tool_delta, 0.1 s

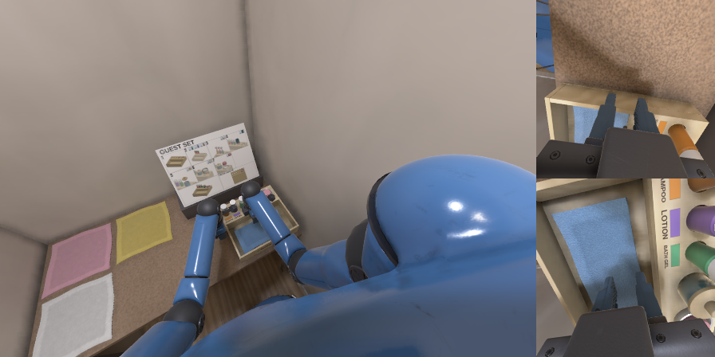R -67 801 414, 0 100 0, -49 -1 87, 28. L -210 802 334, 0 100 1, -49 -1 87, 28. Base. Camera 911, 0 77 63, 100 0 0

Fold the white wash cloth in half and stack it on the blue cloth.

R543492500501500500503 L544493499501500500503 B500500500
